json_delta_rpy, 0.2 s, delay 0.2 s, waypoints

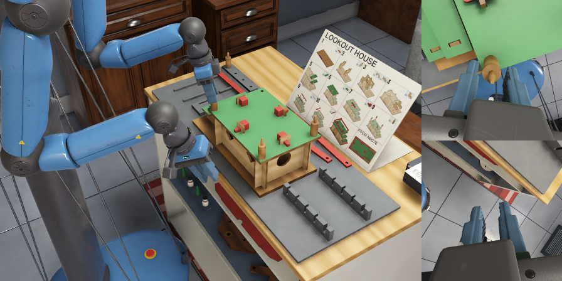R 363 -159 209, 42 9 -90, 90 -19 40, 20. L 363 189 209, 21 0 -98, 2 -100 0, 32. Base. Camera 430 -1030 1063, -5 76 -65, 100 3 -5

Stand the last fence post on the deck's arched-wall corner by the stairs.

{"right": {"position": {"x": 0.0, "y": -0.1, "z": 0.0}, "rotation": {"roll": 0.1, "pitch": 0.1, "yaw": -0.3}}, "left": {"position": {"x": 3.4, "y": 16.2, "z": 74.7}, "grip": 0.40}, "base": {"forward": 0.2, "left": 0.0, "turn_left": 0.0}}
